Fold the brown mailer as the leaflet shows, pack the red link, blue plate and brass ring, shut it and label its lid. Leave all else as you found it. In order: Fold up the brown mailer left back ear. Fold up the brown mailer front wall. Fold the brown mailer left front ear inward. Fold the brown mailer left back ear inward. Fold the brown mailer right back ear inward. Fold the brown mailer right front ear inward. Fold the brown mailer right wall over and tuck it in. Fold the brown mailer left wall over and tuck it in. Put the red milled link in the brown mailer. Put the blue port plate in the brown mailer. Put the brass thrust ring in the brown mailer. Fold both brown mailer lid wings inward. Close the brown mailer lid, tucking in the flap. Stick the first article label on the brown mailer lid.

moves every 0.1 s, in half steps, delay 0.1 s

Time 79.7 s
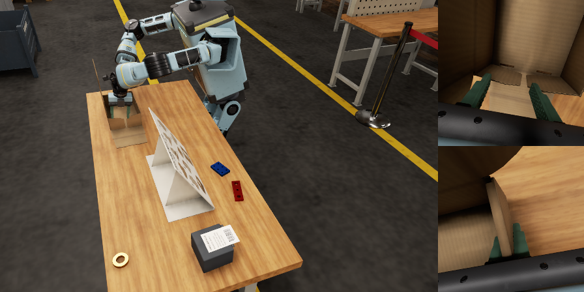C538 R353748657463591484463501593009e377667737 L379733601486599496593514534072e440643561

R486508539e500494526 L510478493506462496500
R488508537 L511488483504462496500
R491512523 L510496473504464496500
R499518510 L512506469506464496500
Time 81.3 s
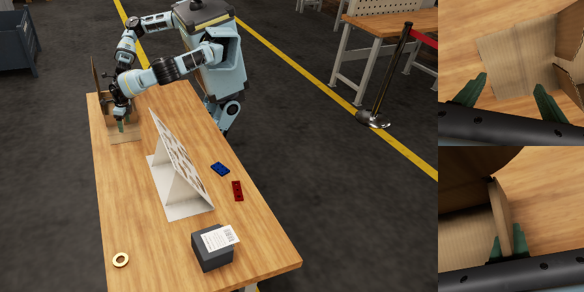C538 R350749665463592486467501594009e377665742 L388738585497600502510498599080e450645553

L505524482506464498500
L505524482506464498500
L505526480504464498500e504510496
L505524482504468498500
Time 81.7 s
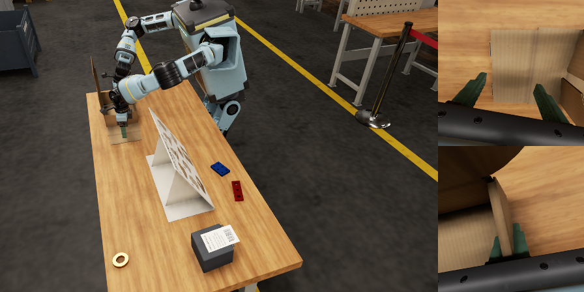C538 R350749665463592486467501594009e377665742 L389743581497600505482494598080e451649552

L501514488502480498500
hold
L500502502
hold
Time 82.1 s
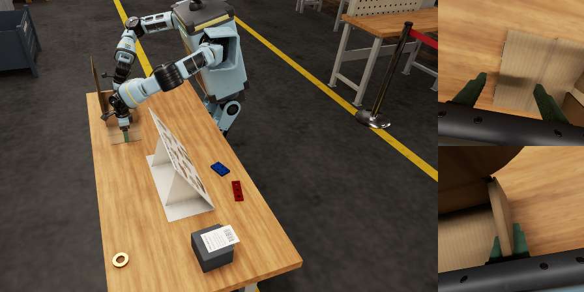C538 R350749665463592486467501594009e377665742 L389746578498600506466493594080e452650551

hold
hold
L502500502
L502498502
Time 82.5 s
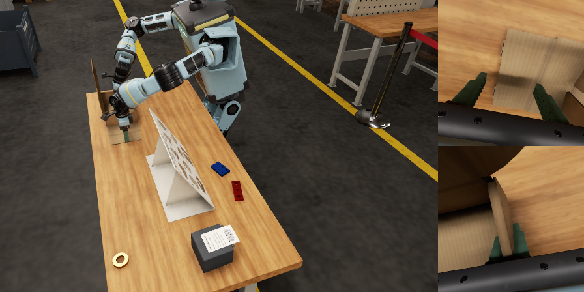C538 R350749665463592486467501594009e377665742 L389746578498600506467493594080e452650551

hold
L500500500
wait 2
L492516504
L484530509
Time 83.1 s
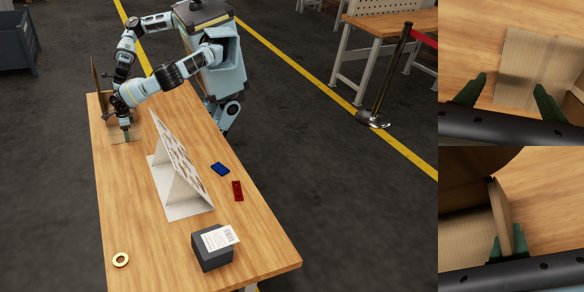C538 R350749665463592486467501594009e377665742 L390746579498600506467493594080e452650551

L487532511
L491522511
L493512516
L491504521
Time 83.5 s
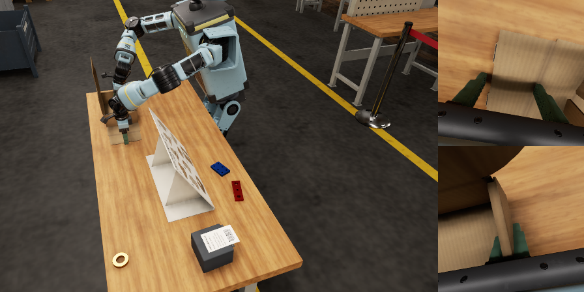C538 R350749665464592486467501594009e377665742 L387752581498600506467493594080e449654554

L493500516
hold
L496496508502500502500
hold
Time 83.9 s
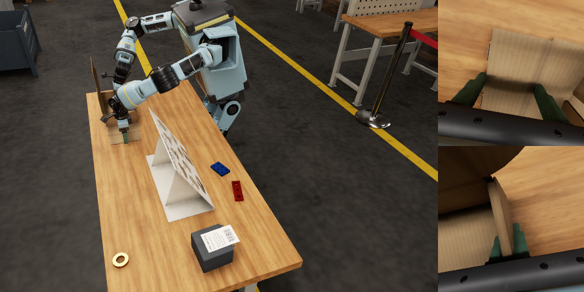C538 R350749665464592487467501594009e377665742 L387752582498600505466494594081e447654555

L498494506
L498494506504500498500
L496494506509500487500
L496496506515502475500
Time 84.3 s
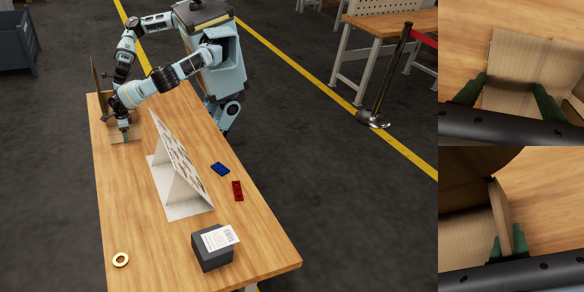C538 R350749665463592487467501594009e377665742 L387751583499600506466494594081e448654555

L498496506516502471500e470520530
R500514500498498508500 L498494508516504471500
L501492510511510481500
L503492512506514494500
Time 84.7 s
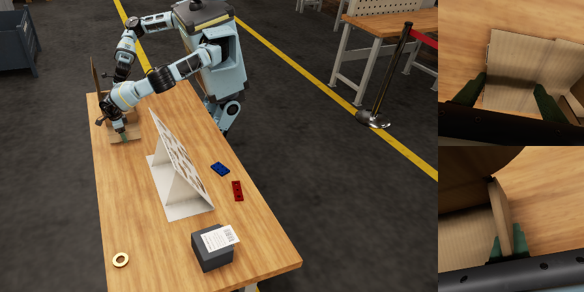C538 R350749665463592487467500594009e377665742 L386750583518597516466491594081e442658560

L501486512506510502500
L497480512510504503500
L495474516510502501500
L493470520506500502500
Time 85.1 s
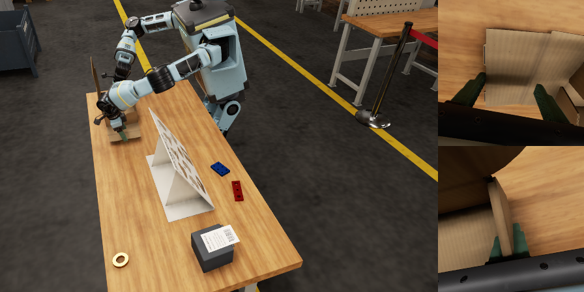C538 R350749665464592487467500594009e377665742 L387747583521596518472488595082e442658560

L487468525499492510500
L486470527495484516469e513464483
L487470525497488518500
L491474523501496516460
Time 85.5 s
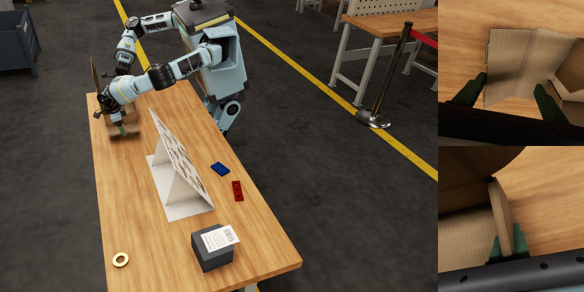C538 R350749666464592487467500594009e377665742 L385740586514597517467488594075e444652558

L495486516499498512462
L495498516496498508500
hold
L498500504500500502500
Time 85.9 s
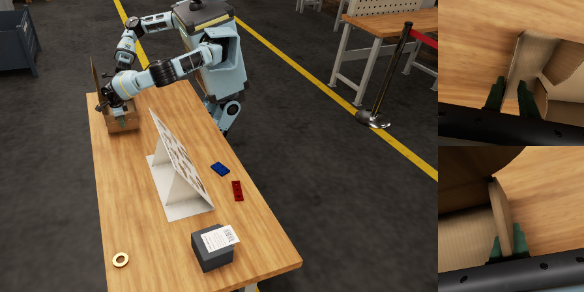C538 R350749665464592487467500594009e377665742 L384737590505599515466487593022e446648556

hold
hold
L498502500500500500478
hold
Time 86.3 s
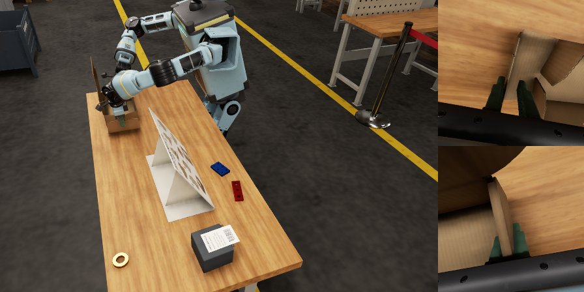C538 R350749665464592487467500594009e377665742 L384737591504599515467487593022e446648556

hold
hold
L498498504498500500500
L495478512488500499500
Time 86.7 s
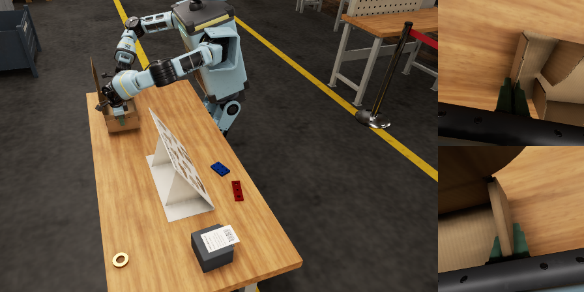C538 R350749665464592487467500594009e377665742 L384737590504599515467487593002e446648556

L489456525478500497500
L484448537472500498500
L481452545470500498500e453450557
L479462551470502498500
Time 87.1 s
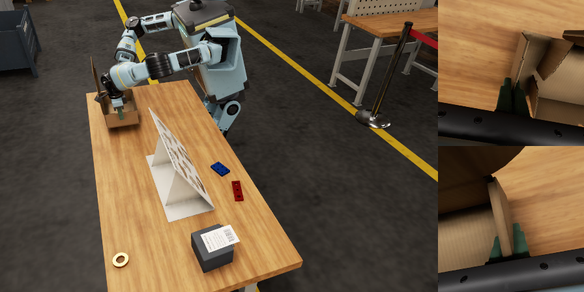C538 R350749665463592486466500594009e377665742 L382729595507600501466502594002e440642561

L475468558470502500500
L476478562470502500500
L477484557474502502520
L487492525496502506500
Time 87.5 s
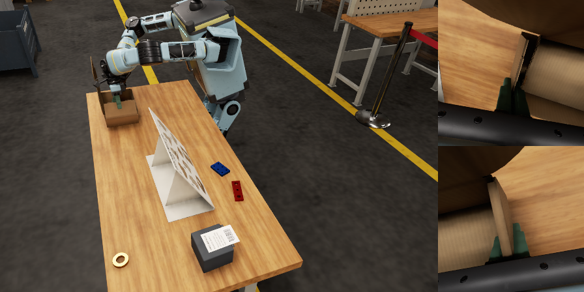C538 R350749665463592487466500594009e377665742 L378722607511597478467524591002e429636578

R498514502 L503496484519502509514e527490452
L519492445533500508500e555492411
L528490424538500504495e574502395
L529492412536500500500
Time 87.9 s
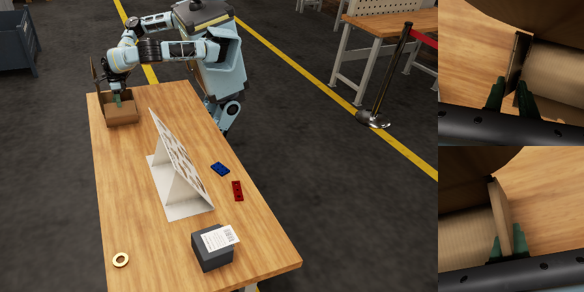C538 R350749665463592487466500594009e377665742 L379721606507599486467515593023e432634572

L531500410530500496488
L531510408526500494500
L531524406522500493495
L524552426518502493500e529538474
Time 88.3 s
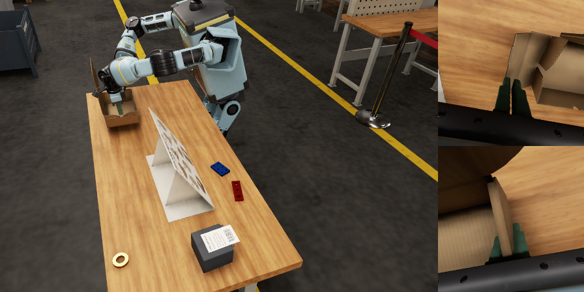C538 R350749665464592487466500594009e377665742 L385720586508599510467493594005e449639554

L514576457516502497500e511544489
L496574506514500505500
L483558547515498513508
L474532570517496519500
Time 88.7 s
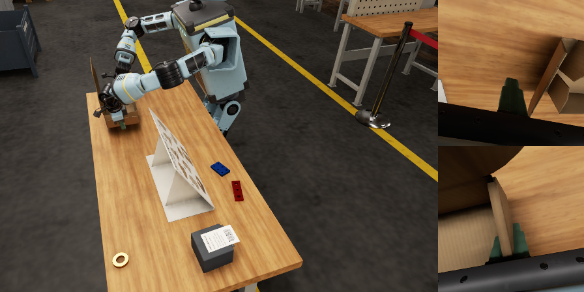C538 R350749665464592487466500594009e377665742 L389734577509597523467481593000e453649550

L474512574521496521523
L478498563525494525500
L481490553527494524533e525516486
L483488551523496519500e514512493
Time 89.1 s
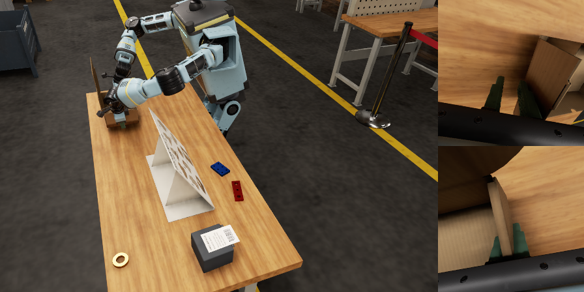C538 R350749665464592487466500594009e377665742 L383738592493592538469462587024e454655550

L481488553517498513521e500510502
L481490555504498504500e479498513
L479488555492500498488e459480524
L479492553480500493500
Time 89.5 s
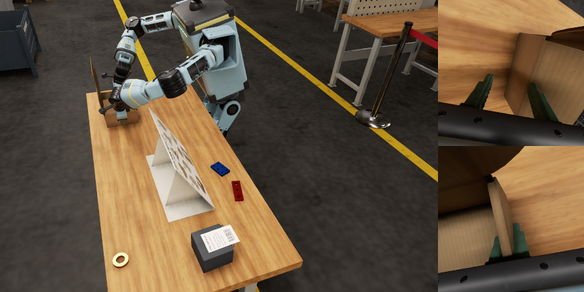C538 R350749665464592487466500594009e377665742 L380735603483586548471449581059e454656550

L481496553473500490500
L485508547469500490500
L490528531463500488500
L495542510461500490500
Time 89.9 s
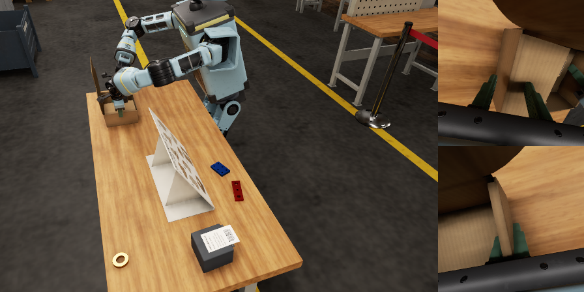C538 R350749666463592487467500594009e377665742 L376734613489594532469466589046e442649559

L496548498462498496493
L489550487464498506500
L481548481469498514494e478516533
L477548481477498517500e487528523
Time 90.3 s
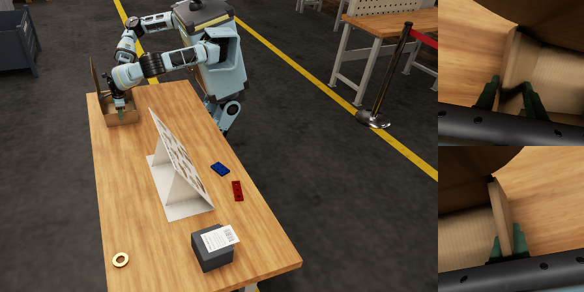C538 R350749666463592487467500594009e377665742 L374743614491599505467492594040e432647571

L477544485487498515481e493534512
L485524487493500510500e500520502
L497508482496500504470
L501504480498500502500
